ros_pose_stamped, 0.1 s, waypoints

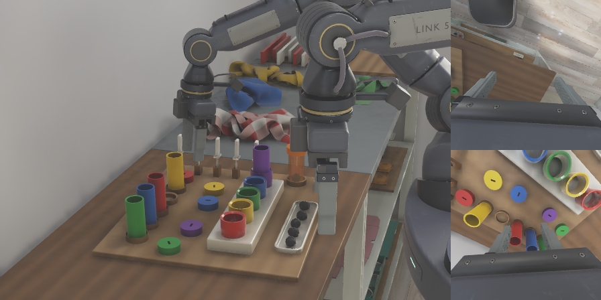R 606 -203 161, 10 6 -99, -47 88 0, 56. L 361 381 325, 0 0 -100, 0 100 0, 110. Base. Camera 415 1267 758, 8 -92 -37, -100 -7 -2
right_pose: {position: {x: 0.6057, y: -0.2032, z: 0.1605}, orientation: {x: -0.241, y: 0.969, z: 0.016, w: 0.053}}
right_gripper: {position: 0.0558}
left_pose: {position: {x: 0.3611, y: 0.3809, z: 0.3248}, orientation: {x: 0.000, y: -1.000, z: 0.000, w: 0.001}}
left_gripper: {position: 0.1100}
base: {forward: 0.0000, left: 0.0000, turn_left: 0.000}

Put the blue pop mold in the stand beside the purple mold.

right_pose: {position: {x: 0.6726, y: -0.1582, z: 0.1505}, orientation: {x: -0.242, y: 0.968, z: 0.018, w: 0.069}}
left_pose: {position: {x: 0.3609, y: 0.3810, z: 0.3248}, orientation: {x: 0.000, y: -1.000, z: 0.000, w: 0.001}}
base: {forward: 0.0005, left: 0.0005, turn_left: 0.002}
